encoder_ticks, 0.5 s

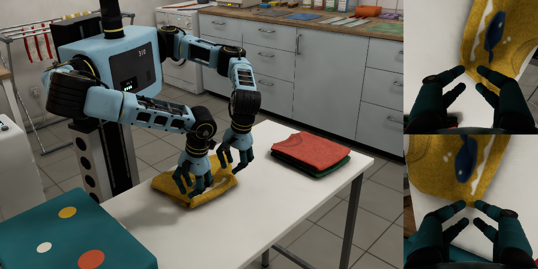R joints 107 37 -124 97 113 -74 50, 439 -172 70, -23 0 -97, 97 0 -23, 13, tips 19 -16 130, 19 14 130, -19 12 130, -19 -11 130. L joints 81 5 -88 63 -88 94 -122, 480 -9 70, -23 0 -97, -97 0 23, 19, tips 18 18 131, 19 -18 131, -19 -17 131, -19 17 131. Torso joints 662. Base. Camera 969 -841 688, -51 72 -47, 83 55 -6
3271,2464,639,3152,3334,1207,2613,13,19,-16,130,19,14,130,-19,12,130,-19,-11,130,2969,2109,1045,2767,1051,3115,660,19,18,18,131,19,-18,131,-19,-17,131,-19,17,131,662,0,0,2048

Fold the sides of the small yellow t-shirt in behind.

3352,2472,658,3293,3286,1234,2698,18,19,-17,131,19,17,131,-19,18,131,-19,-18,131,3007,2281,1059,3084,1025,3100,864,19,19,18,131,19,-18,131,-19,-17,131,-19,17,131,662,0,0,2048
